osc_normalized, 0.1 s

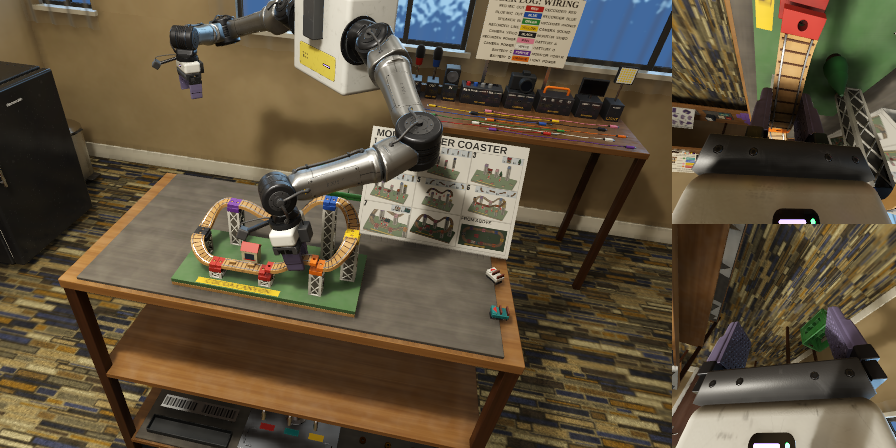R 385 -339 208, 0 0 -100, 0 -100 0, 94. L 458 537 115, -19 18 -96, -70 -72 0, 29. Base. Camera 851 1215 782, -48 -66 -58, -83 55 6

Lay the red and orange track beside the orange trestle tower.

[0.000, 0.000, 0.000, 0.000, 0.000, 0.000, -1.00, 0.000, 0.002, -0.013, 0.000, 0.000, 0.000, 1.00, 0.000, 0.000, 0.000]
